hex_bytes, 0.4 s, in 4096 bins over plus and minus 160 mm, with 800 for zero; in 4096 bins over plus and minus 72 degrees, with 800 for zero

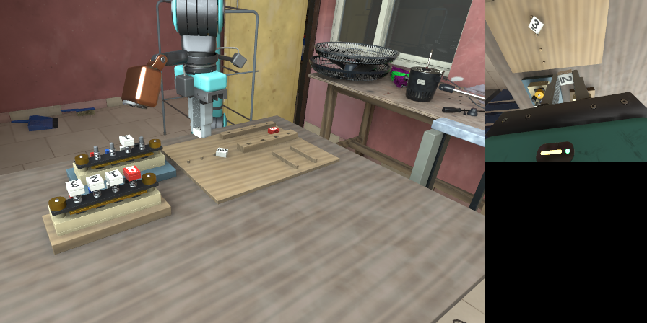R -73 282 672, 1 100 0, 67 0 -74, 25. Camera 402, 2 47 88, 100 -5 0

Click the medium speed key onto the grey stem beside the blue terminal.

3624F670C802805875FFC
